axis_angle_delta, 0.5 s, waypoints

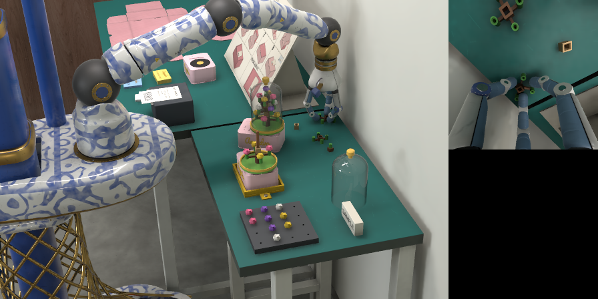R 666 155 18, -1 1 -100, -44 90 1, 27, tips 0 -21 147, 19 10 147, -19 11 147. Base. Camera 88 -1597 1053, 14 84 -53, 98 -19 -5

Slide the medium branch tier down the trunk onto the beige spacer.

position: 0.0 0.0 -0.2; rotation: 0.12 -0.39 0.91 0.5; gripper: 1.9; thumb: 0.0 0.5 0.0; index: -0.4 -0.2 0.0; middle: 0.5 -0.3 0.0
base: 0.0 0.0 0.0
